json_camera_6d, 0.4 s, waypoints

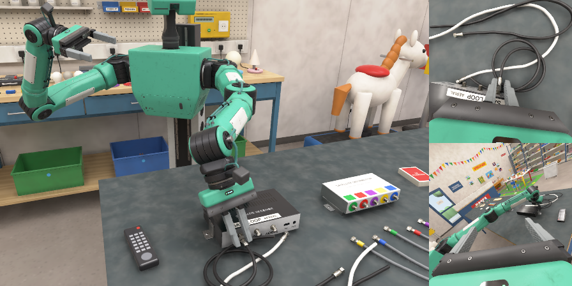R -334 -277 921, 94 30 -19, -34 63 -70, 110. L 58 202 672, 32 95 6, -92 32 -24, 17. Camera 492, 1 -92 -40
{"right": {"position": [-0.334, -0.277, 0.921], "rotation": [0.092, -0.714, -0.694, -0.342, 0.632, -0.695], "gripper": 0.110}, "left": {"position": [0.058, 0.202, 0.672], "rotation": [0.250, -0.023, -0.968, -0.915, 0.321, -0.244], "gripper": 0.017}}

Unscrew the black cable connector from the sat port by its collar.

{"right": {"position": [-0.332, -0.277, 0.921], "rotation": [0.093, -0.714, -0.694, -0.342, 0.631, -0.696], "gripper": 0.110}, "left": {"position": [0.065, 0.203, 0.674], "rotation": [0.435, 0.067, -0.898, -0.882, -0.165, -0.440], "gripper": 0.017}}
